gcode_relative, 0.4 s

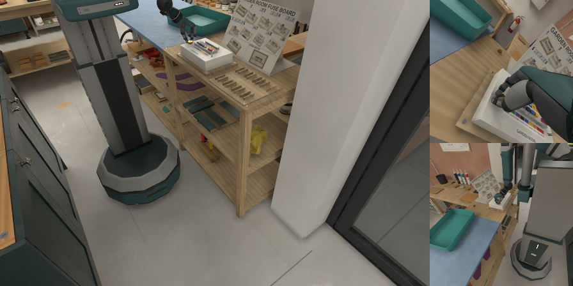R 87 451 941, 0 -1 -100, 10 100 -1, 0, tips 19 38 123, 19 58 125, 7 44 70. Base. Camera 1340 -218 1486, -61 40 -68, 57 82 -3

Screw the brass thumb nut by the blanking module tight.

G91 G1 X0.9 Y0.1 Z0.3 A0.0 B0.0 C0.0 S6.4
M100 (thumb) -3.3 -20.7 5.0
M100 (index) -3.0 20.7 5.5
M100 (base) -0.2 0.0 0.1
